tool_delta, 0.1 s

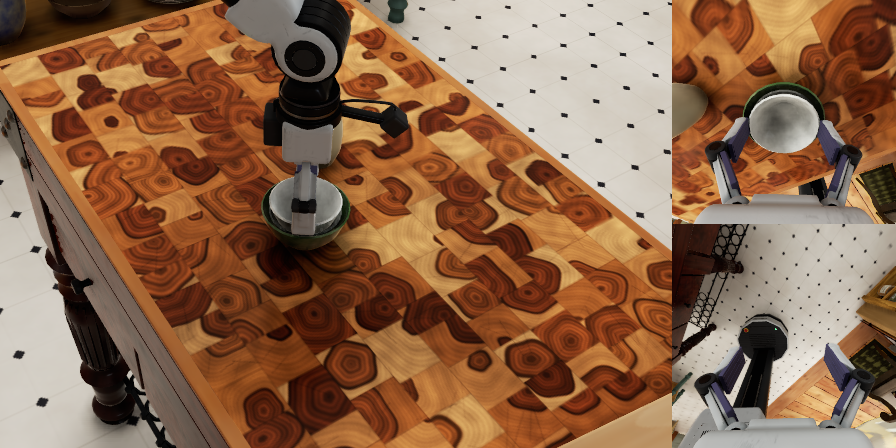R -264 449 8, 0 100 0, -31 0 -95, 96. L 2 658 690, 0 100 0, -2 0 -100, 85. Camera 717, 4 71 70, 100 -6 0

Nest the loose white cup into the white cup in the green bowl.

R501499500 L500500498500500502492
